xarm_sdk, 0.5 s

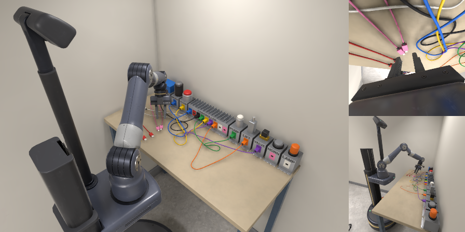R 461 281 72, -28 -33 -90, 75 -67 1, 32. Base. Camera -222 -645 939, 52 61 -60, 75 -66 -3
arm.set_servo_cartesian([461.0, 281.4, 71.9, 179.4, 25.7, 48.0])
arm.set_gripper_position(246)
base.move(0.0, 0.0, 0.0)

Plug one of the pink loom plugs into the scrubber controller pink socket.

arm.set_servo_cartesian([468.8, 288.9, 64.2, 179.6, 25.3, 46.2])
arm.set_gripper_position(122)
